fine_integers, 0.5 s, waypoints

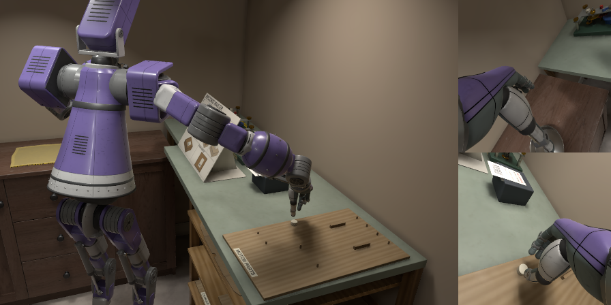R 1 -684 70, 1 0 -100, 98 -18 1, 27, tips 15 25 124, 23 68 126, 6 68 125, -10 40 66. L 495 175 246, 0 0 -100, -100 0 0, 96, tips 15 12 123, 21 -106 124, 4 -106 125, -13 -107 122. Base. Camera -1098 -694 725, 90 20 -39, 23 -97 4
75,-68411,7042,24022,20121,174,2720,1516,2546,12418,2325,6753,12582,619,6778,12543,-985,3986,6589,49548,17514,24636,22218,-22187,-59,9600,1503,1201,12308,2111,-10567,12423,399,-10621,12529,-1255,-10689,12155,0,0,0

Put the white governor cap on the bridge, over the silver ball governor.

-148,-68657,2729,23986,20092,51,2761,1506,2558,12417,2370,6802,12582,600,6838,12563,-987,4014,6554,49568,17497,24623,22219,-22189,-59,9600,1500,1199,12308,2111,-10566,12424,399,-10620,12530,-1256,-10691,12154,-7,-1,2
